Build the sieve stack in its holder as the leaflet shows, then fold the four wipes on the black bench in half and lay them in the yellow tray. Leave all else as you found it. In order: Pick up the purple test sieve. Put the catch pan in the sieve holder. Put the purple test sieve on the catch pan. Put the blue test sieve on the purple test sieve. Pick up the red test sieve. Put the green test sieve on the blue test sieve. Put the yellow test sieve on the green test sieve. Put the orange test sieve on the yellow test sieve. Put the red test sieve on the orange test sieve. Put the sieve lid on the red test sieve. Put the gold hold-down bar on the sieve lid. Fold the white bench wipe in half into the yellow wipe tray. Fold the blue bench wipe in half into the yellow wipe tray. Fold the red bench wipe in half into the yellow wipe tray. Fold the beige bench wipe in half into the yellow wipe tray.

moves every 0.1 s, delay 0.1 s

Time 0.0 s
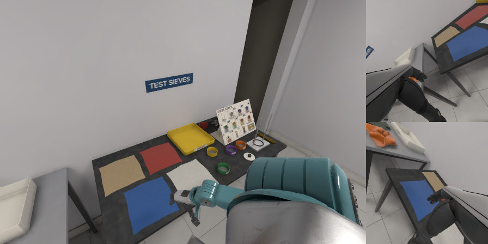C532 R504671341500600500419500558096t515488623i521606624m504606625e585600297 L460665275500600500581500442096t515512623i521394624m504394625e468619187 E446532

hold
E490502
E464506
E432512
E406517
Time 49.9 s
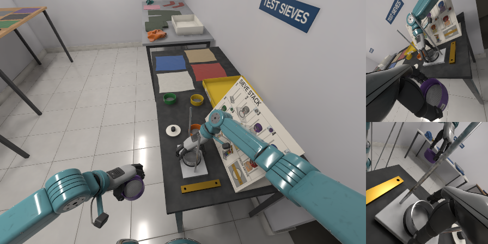C548 R515653338500600500402500481096t515488623i521606624m504606625e570589285 L461635296500600500443500418073t516497624i521409626m504409625e392591230 E500548

R500493500
R500485500
R501478500
R501474500
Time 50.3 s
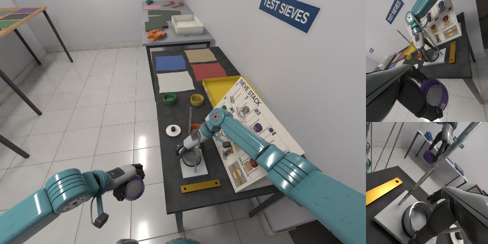C548 R515650338500600500402500481096t515488623i521606624m504606625e572588285 L461635296500600500443500418073t516497624i521409626m504409625e392591230 E500548

R500468500
R500464500
R500459500
R501455500
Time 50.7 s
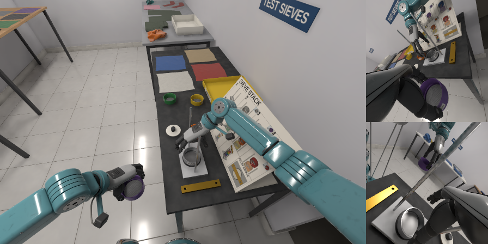C548 R515636338500600501402500481096t515488623i521606624m504606625e576587286 L461635296500600500443500418073t516497624i521409626m504409625e392591230 E500548

R500453501
R501453501
R501456501
R501459500
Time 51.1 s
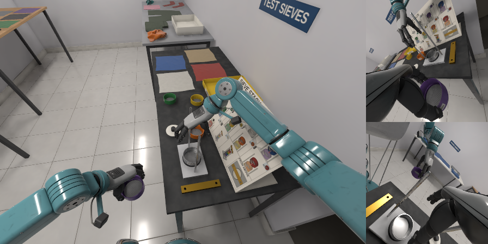C548 R515616338500600501402501481096t515488623i521606624m504606625e579581290 L461635296500600500443500418073t516497624i521409626m504409625e392591230 E500548

R502465500499501500500
R504470501
R505475501500501500500
R505480500500501500500
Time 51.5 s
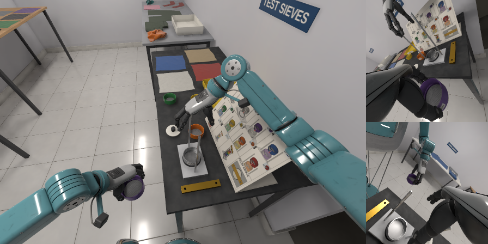C548 R516601338500600500402500482096t515488623i521606624m504606625e580576293 L461635296500600500443500418073t516497624i521409626m504409625e392591230 E500548

R504487500
hold
hold
hold
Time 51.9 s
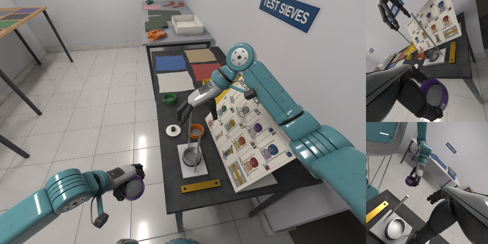C548 R518595338500600500401500483096t515488623i521606624m504606625e581574294 L461635296500600500443500418073t516497624i521409626m504409625e392591230 E500548

R512494501500504500500
R524488502500507500500
R529485503500509500500
R529485503500509500500
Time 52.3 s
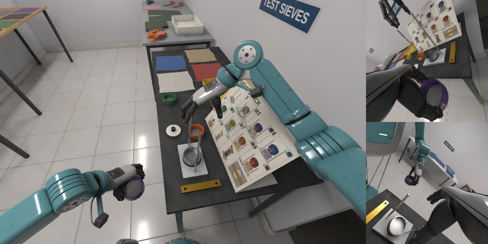C548 R523592339500600500401500488096t515488623i521606624m504606625e585573294 L461635296500600500443500418073t516497624i521409626m504409625e392591230 E500548

R529486503500509500500
R530488503499509500500
R531491503499510500500 Lt500481500
R531493503500510500500 L501500501
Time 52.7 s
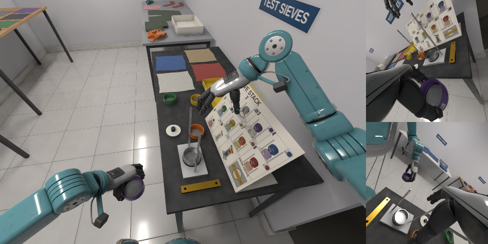C548 R534587340500600500400500500096t515488623i521606624m504606625e594572291 L461635296500600500443500418073t516497624i521409626m504409625e392591230 E500548

R531496502500511500500 L503500508500504500500
R532498502500512500500 L506500515500507500500
R533500503500514500500 L508500520500509500500
R533501503500515500500 L510500520500509500500
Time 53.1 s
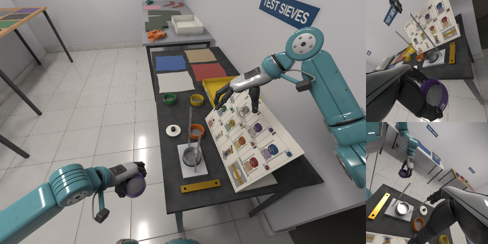C548 R549584341500600500402500519096t515488623i521606624m504606625e603572286 L462635300500600500439500421073t515497624i521409626m504409625e393592234 E500548

R534500502500515500500 L510499520500510500500
R535500502500515500500 L511500519500510500500
R536501502500516500500 L512500520500510500500
R536501503500517500500 L513501520500511500500
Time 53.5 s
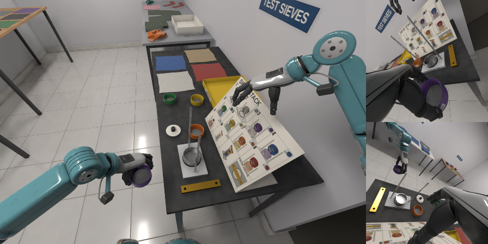C548 R564584342499600500408500540096t515488623i521606624m504606625e612572279 L467635308500600500428499430073t515497624i521409626m504409625e396593244 E500548

R536501503500517499500 L515500520500512499500
R536501503500517499500 L516500520501512499500
R536501503500517500500 L517501520501513500500
R536501504500518500500 L518502520500513500500
